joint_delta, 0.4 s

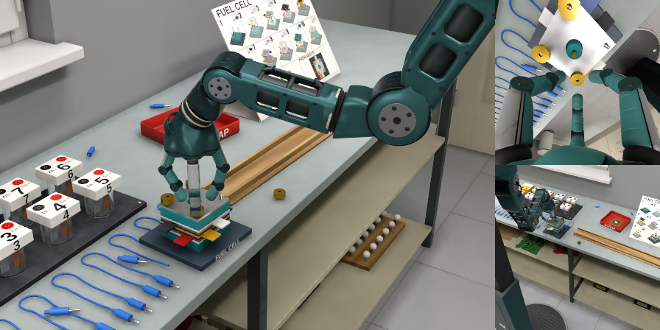R joints -21 18 84 -8 -64 -168, 519 154 118, -2 -1 -100, -98 -18 2, 40, tips 0 -29 152, 24 14 152, -24 14 152. Torso joints 811. Base. Camera -174 933 744, 53 -70 -48, -80 -60 0

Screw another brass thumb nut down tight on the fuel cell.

R499499498499503502501t500500499i500500500m501500500 B500500500
